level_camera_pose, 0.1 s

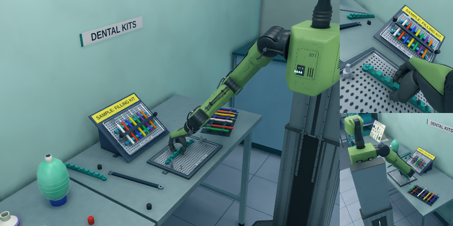R 7 897 1371, 0 100 0, -84 0 54, 30, tips 15 24 124, 24 69 125, 6 69 125, -10 40 66. Base. Camera 917, -2 45 89, 100 4 0
R502724593500600500416500554030t500500500i500500500m500500500r500500500 B500500500

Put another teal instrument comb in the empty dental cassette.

R502723593499600500416500554030
